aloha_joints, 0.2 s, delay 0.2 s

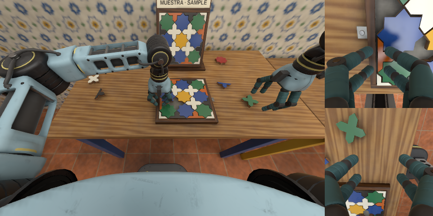R joints 107 89 -88 120 -80 106 30, 366 -379 121, 0 0 -100, -100 -4 0, 63, tips 19 -40 131, 19 39 131, -19 39 131, -19 -39 131. L joints 93 21 -89 101 -87 92 -9, 414 9 49, 0 0 -100, -1 -100 0, 17, tips 19 16 131, 19 -17 131, -19 -16 131, -19 16 131. Torso joints 574. Base. Head 0 57. Camera 123 -2 440, 54 0 -84, 0 -100 0
[1.630, 0.360, -1.545, 1.771, -1.511, 1.603, -0.165, 0.15, 0.019, 0.016, 0.131, 0.019, -0.017, 0.131, -0.019, -0.016, 0.131, -0.019, 0.016, 0.131, 1.864, 1.547, -1.531, 2.087, -1.399, 1.857, 0.521, 0.56, 0.019, -0.040, 0.131, 0.019, 0.039, 0.131, -0.019, 0.039, 0.131, -0.019, -0.039, 0.131, 0.574, 0.000, 0.000, 0.000, -0.001, 1.000]

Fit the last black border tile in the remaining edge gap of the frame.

[1.645, 0.609, -1.514, 1.865, -1.486, 1.647, -0.350, 0.18, 0.019, 0.018, 0.131, 0.019, -0.018, 0.131, -0.019, -0.018, 0.131, -0.019, 0.018, 0.131, 1.864, 1.546, -1.531, 2.087, -1.399, 1.857, 0.521, 0.57, 0.019, -0.040, 0.131, 0.019, 0.040, 0.131, -0.019, 0.040, 0.131, -0.019, -0.040, 0.131, 0.574, 0.000, 0.000, 0.000, -0.004, 1.000]
